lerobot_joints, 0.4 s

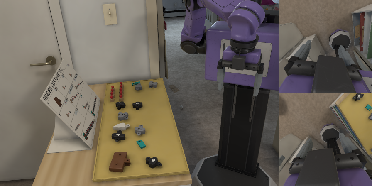R joints 150 -11 39 68 19 -98 71, 482 43 1109, 1 0 -100, 0 -100 0, 94. L joints 170 -16 -39 121 42 -73 -27, 354 408 1039, 1 0 -100, 0 -100 0, 94. Torso joints 685. Base. Camera 1231 153 1500, -75 -46 -48, -49 87 -8
{"right_j1.pos": 150.2, "right_j2.pos": -11.2, "right_j3.pos": 39.0, "right_j4.pos": 68.1, "right_j5.pos": 19.5, "right_j6.pos": -98.4, "right_j7.pos": 70.8, "right_grip.pos": 100, "left_j1.pos": 169.8, "left_j2.pos": -15.6, "left_j3.pos": -38.9, "left_j4.pos": 120.9, "left_j5.pos": 41.6, "left_j6.pos": -73.4, "left_j7.pos": -27.5, "left_grip.pos": 100, "t1.pos": 685.2, "forward.pos": 0.0, "left.pos": 0.0, "turn_left.pos": 0.0}

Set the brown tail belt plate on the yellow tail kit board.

{"right_j1.pos": 150.9, "right_j2.pos": -11.0, "right_j3.pos": 39.2, "right_j4.pos": 68.8, "right_j5.pos": 19.5, "right_j6.pos": -98.2, "right_j7.pos": 70.9, "right_grip.pos": 100, "left_j1.pos": 170.2, "left_j2.pos": -15.8, "left_j3.pos": -39.0, "left_j4.pos": 121.4, "left_j5.pos": 41.5, "left_j6.pos": -73.4, "left_j7.pos": -27.7, "left_grip.pos": 100, "t1.pos": 685.2, "forward.pos": 90.8, "left.pos": -0.1, "turn_left.pos": -0.1}
